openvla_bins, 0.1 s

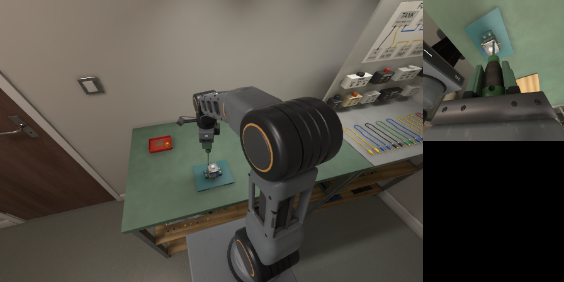R -17 6 653, 0 68 73, 1 -73 68, 31. Base. Head -15 47. Camera 714, 0 -68 -73

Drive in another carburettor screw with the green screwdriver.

128 128 128 128 158 160 65 128 128 128 128 128
